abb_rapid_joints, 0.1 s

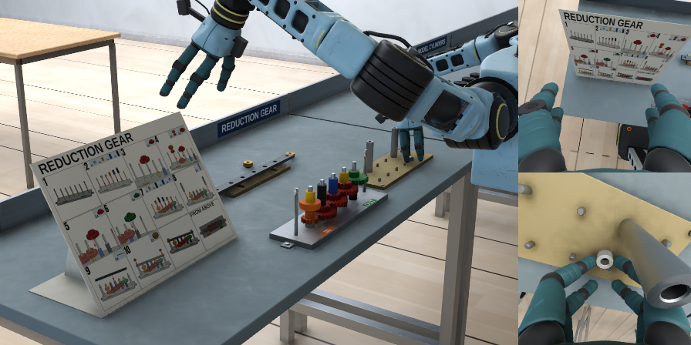R joints 98 62 -122 76 99 -77 81, 470 -452 29, -17 -5 -98, 34 -94 -1, 18, tips 19 -17 131, 19 18 131, -19 17 131, -19 -17 131. L joints -7 112 33 90 -76 87 -71, 487 464 402, 47 6 -88, 13 -99 0, 112, tips 19 66 131, 19 -66 131, -19 -66 131, -19 66 131. Torso joints 705. Base. Camera -375 1531 733, 53 -78 -34, -83 -56 0
T_ROB_R: MoveAbsJ [98.2,61.7,-121.9,75.8,99.1,-77.1,81.3], vmax, fine, tool0;
T_ROB_R: g_MoveTo 18.4;
T_ROB_R: Set_thumb [18.7,-16.9,131.1];
T_ROB_R: Set_index [18.6,17.6,131.2];
T_ROB_R: Set_middle [-18.6,17.3,131.0];
T_ROB_R: Set_ring [-18.6,-17.3,130.6];
T_ROB_L: MoveAbsJ [-7.3,111.8,33.3,89.6,-75.8,87.0,-71.5], vmax, fine, tool0;
T_ROB_L: g_MoveTo 111.7;
T_ROB_L: Set_thumb [18.6,66.1,131.0];
T_ROB_L: Set_index [18.6,-66.1,131.0];
T_ROB_L: Set_middle [-18.6,-66.1,131.0];
T_ROB_L: Set_ring [-18.6,66.1,131.0];
Set_torso [704.6];
Set_base [0.0,0.0,0.0];

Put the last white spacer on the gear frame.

T_ROB_R: MoveAbsJ [98.0,61.6,-121.9,75.7,99.2,-76.9,81.2], vmax, fine, tool0;
T_ROB_R: Set_thumb [18.7,-16.9,131.2];
T_ROB_R: Set_index [18.6,17.3,131.4];
T_ROB_R: Set_middle [-18.6,12.3,131.0];
T_ROB_R: Set_ring [-18.6,-13.2,130.6];
T_ROB_L: MoveAbsJ [-7.4,111.9,33.3,89.6,-75.8,86.9,-71.5], vmax, fine, tool0;
Set_base [0.1,0.0,0.0];
